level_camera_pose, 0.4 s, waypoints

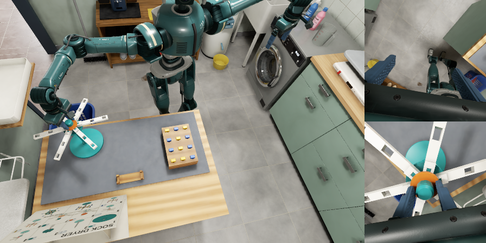R -463 817 428, 1 100 0, -21 0 -98, 41. L 511 607 809, 0 100 0, -80 0 -60, 110. Base. Camera 1070, 6 87 49, 100 -7 0
R384704357501600500479500402041 L628652452500600500420500440110 B500500500

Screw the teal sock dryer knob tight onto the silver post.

R384704357501600500555500417001
